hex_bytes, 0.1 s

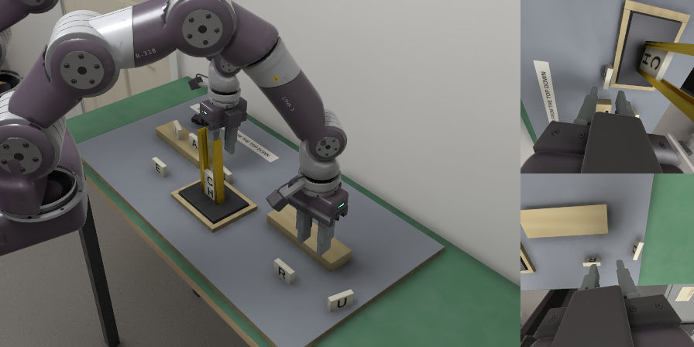R 92 748 814, -2 100 0, 73 1 -69, 34. L -91 781 1151, -9 100 -5, -79 -10 -60, 35. Base. Camera 871, 0 59 81, 100 0 0

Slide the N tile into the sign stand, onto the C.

8048C08768037FB90DA3482C7FA8238047F6828A12800800800
